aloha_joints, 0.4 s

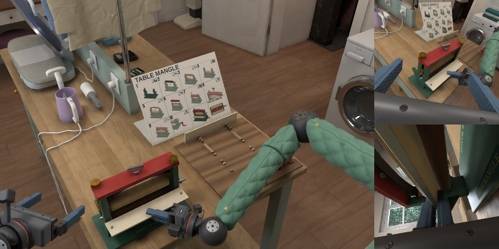R joints 79 19 -108 119 -26 -70 15, 676 215 91, 82 57 0, 0 0 -100, 5. L joints -45 83 62 119 -47 49 -41, 630 471 364, 53 -76 -37, -82 -58 0, 110. Torso joints 686. Base. Camera 1 536 1032, 65 -45 -62, -58 -81 -1
[-0.792, 1.449, 1.088, 2.080, -0.826, 0.856, -0.708, 1.00, 1.376, 0.331, -1.887, 2.073, -0.454, -1.215, 0.258, 0.05, 0.686, 0.000, 0.000, 0.000]

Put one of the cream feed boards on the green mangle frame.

[-0.792, 1.448, 1.088, 2.080, -0.826, 0.857, -0.708, 1.00, 1.375, 0.330, -1.887, 2.072, -0.452, -1.216, 0.256, 0.18, 0.686, 0.000, 0.000, 0.000]
